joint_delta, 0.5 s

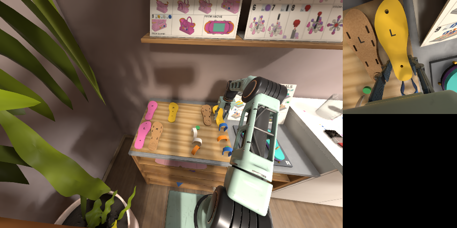R joints 21 63 14 62 -15 57 -6, 655 -159 44, 0 0 -100, 0 -100 0, 55. Torso joints 376. Base. Camera 1 144 714, 69 8 -72, 12 -99 0

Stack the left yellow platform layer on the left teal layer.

R541377517605509521486491 B500500500
